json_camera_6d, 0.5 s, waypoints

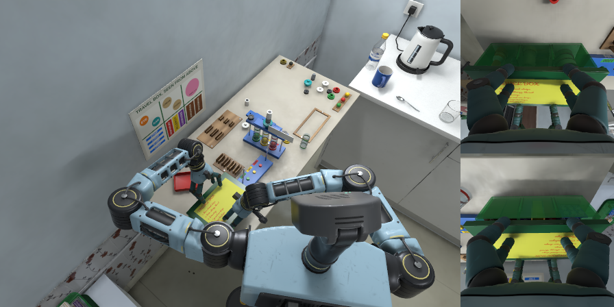R 24 218 1160, -27 39 88, -61 63 -48, 85, tips 20 -48 131, 19 52 131, -19 49 131, -19 -48 131. L -85 144 1210, 24 73 64, 63 -62 47, 73, tips 19 46 132, 19 -43 131, -19 -48 132, -19 49 132. Base. Camera 1190, 1 -57 -82
{"right": {"position": [0.024, 0.218, 1.160], "rotation": [0.743, 0.666, -0.068, -0.611, 0.633, -0.475], "gripper": 0.085, "thumb": [0.020, -0.048, 0.131], "index": [0.019, 0.052, 0.131], "middle": [-0.019, 0.049, 0.131], "ring": [-0.019, -0.048, 0.131]}, "left": {"position": [-0.085, 0.144, 1.210], "rotation": [-0.737, -0.293, 0.609, 0.631, -0.619, 0.467], "gripper": 0.073, "thumb": [0.019, 0.046, 0.132], "index": [0.019, -0.043, 0.131], "middle": [-0.019, -0.048, 0.132], "ring": [-0.019, 0.049, 0.132]}, "base": [0.000, 0.000, 0.000]}

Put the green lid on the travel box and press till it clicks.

{"right": {"position": [0.021, 0.222, 1.167], "rotation": [0.734, 0.676, -0.062, -0.613, 0.622, -0.487], "gripper": 0.081, "thumb": [0.019, -0.049, 0.131], "index": [0.019, 0.048, 0.132], "middle": [-0.019, 0.049, 0.131], "ring": [-0.019, -0.047, 0.132]}, "left": {"position": [-0.081, 0.157, 1.213], "rotation": [-0.745, -0.264, 0.613, 0.619, -0.616, 0.487], "gripper": 0.081, "thumb": [0.018, 0.049, 0.131], "index": [0.019, -0.048, 0.131], "middle": [-0.019, -0.048, 0.132], "ring": [-0.019, 0.048, 0.131]}, "base": [0.000, 0.000, 0.000]}
